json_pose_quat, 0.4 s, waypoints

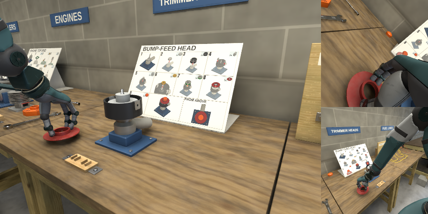R 440 278 36, 0 0 -100, 83 56 0, 42, tips 15 17 124, 21 74 125, 4 75 125. Base. Camera 394 -363 263, 50 82 -29, 85 -53 -2
{"arm": {"position": [0.440, 0.278, 0.036], "rotation": [0.001, -0.466, -0.885, 0.002], "gripper": 0.042, "thumb": [0.015, 0.017, 0.124], "index": [0.021, 0.074, 0.125], "middle": [0.004, 0.075, 0.125]}, "base": [0.000, 0.000, 0.000]}

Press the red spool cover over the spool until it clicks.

{"arm": {"position": [0.460, 0.261, 0.123], "rotation": [0.001, -0.488, -0.873, 0.001], "gripper": 0.028, "thumb": [0.016, 0.033, 0.121], "index": [0.020, 0.063, 0.123], "middle": [0.004, 0.068, 0.123]}}
